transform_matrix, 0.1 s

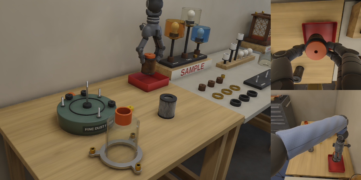R 819 -474 932, -1 0 -100, -48 -88 0, 64, tips 0 -43 177, 15 44 178, -15 42 178. Camera 387 713 1345, 35 -83 -43, -91 -41 7
matrix: 0.877 -0.480 -0.008 0.819 -0.480 -0.877 0.005 -0.474 -0.009 0.000 -1.000 0.932; gripper: 0.064; thumb: 0.000 -0.043 0.177; index: 0.015 0.044 0.178; middle: -0.015 0.042 0.178

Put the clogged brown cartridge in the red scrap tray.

matrix: 0.877 -0.480 -0.007 0.816 -0.480 -0.877 -0.001 -0.492 -0.006 0.004 -1.000 0.925; gripper: 0.049; thumb: 0.000 -0.032 0.175; index: 0.015 0.034 0.177; middle: -0.015 0.034 0.177
